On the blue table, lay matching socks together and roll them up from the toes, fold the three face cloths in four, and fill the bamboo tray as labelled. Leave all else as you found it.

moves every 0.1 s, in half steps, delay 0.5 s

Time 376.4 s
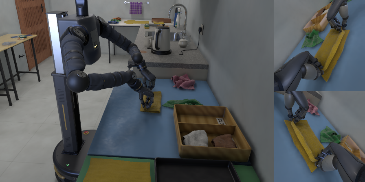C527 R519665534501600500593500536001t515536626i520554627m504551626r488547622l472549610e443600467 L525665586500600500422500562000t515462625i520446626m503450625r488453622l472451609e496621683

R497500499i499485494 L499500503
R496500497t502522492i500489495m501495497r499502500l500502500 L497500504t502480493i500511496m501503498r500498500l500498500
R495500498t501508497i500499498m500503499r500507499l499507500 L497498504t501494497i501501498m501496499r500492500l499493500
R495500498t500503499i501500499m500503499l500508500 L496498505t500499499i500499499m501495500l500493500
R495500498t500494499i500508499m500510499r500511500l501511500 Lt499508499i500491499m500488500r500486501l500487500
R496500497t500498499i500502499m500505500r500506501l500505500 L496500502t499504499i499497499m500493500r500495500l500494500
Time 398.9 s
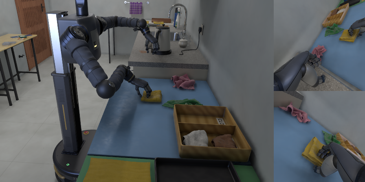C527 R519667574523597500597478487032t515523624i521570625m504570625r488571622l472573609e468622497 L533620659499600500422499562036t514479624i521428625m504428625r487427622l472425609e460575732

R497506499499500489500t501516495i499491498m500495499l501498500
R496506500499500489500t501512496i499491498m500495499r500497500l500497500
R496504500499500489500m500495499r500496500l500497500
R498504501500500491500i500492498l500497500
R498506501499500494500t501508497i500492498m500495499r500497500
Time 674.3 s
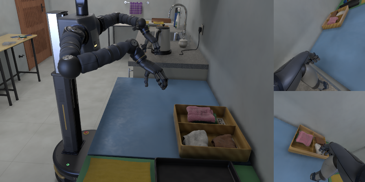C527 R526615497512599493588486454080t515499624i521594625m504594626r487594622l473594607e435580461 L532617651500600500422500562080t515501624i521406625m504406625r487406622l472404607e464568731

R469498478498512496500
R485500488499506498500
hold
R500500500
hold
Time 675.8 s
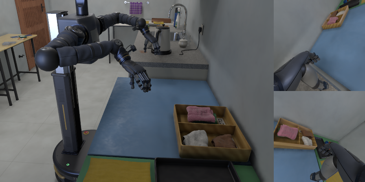C527 R510613485516598487575479437080t515499624i521594625m504594626r487594622l473594607e418573459 L532617651500600500422500562080t515501624i521406625m504406625r487406622l472404607e464568731

hold
hold
hold
hold
hold
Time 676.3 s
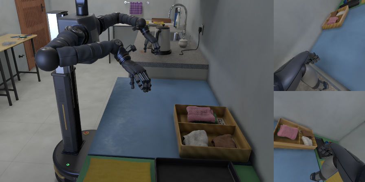C527 R510613485516598487575479437080t515499624i521594625m504594626r487594622l473594607e418573459 L532617651500600500422500562080t515501624i521406625m504406625r487406622l472404607e464568731

done
